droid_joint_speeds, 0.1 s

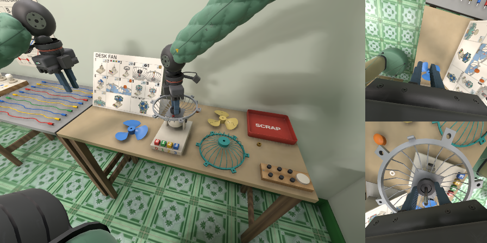R joints 134 -8 -128 99 -41 50 127, 617 254 136, 0 0 -100, -81 -59 0, 42. L joints 133 99 -107 125 100 -114 -56, 459 603 246, 0 0 -100, 100 9 0, 20. Torso joints 521. Camera 137 38 510, 71 27 -65, 36 -93 0

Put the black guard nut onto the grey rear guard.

[0.25, -0.21, -0.25, 0.00, 0.51, -0.21, 1.29, 0.70, 0.00, 0.00, 0.00, 0.00, 0.00, 0.00, 0.00, 0.82, 0.000]
